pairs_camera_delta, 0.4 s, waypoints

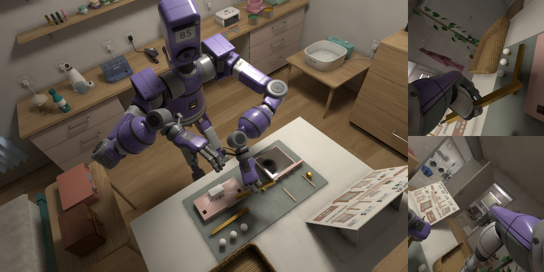R 13 94 817, 40 84 36, 73 -5 -68, 96, tips 15 -12 123, 21 106 124, 4 106 125, -13 107 122. L 222 217 1022, 55 64 53, 7 -67 74, 11, tips 15 -34 124, 23 -59 125, 6 -60 124, -10 -42 56. Base. Camera 1087, -15 -64 -75

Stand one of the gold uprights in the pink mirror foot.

R: position x=+0 y=+0 z=+0 thumb thumb_x=+0 thumb_y=+0 thumb_z=+0 index index_x=+0 index_y=+0 index_z=+0 middle middle_x=+0 middle_y=+0 middle_z=+0 ring ring_x=+0 ring_y=+0 ring_z=+0 | L: position x=-37 y=-19 z=-1 rotation rx=+2.9 ry=+24.6 rz=+3.2 grip=-11 thumb thumb_x=+1 thumb_y=-15 thumb_z=-5 index index_x=-1 index_y=+8 index_z=-3 middle middle_x=+0 middle_y=+6 middle_z=-3 ring ring_x=+0 ring_y=+0 ring_z=+0 | base forward=+0 left=+0 turn_left=+0.0
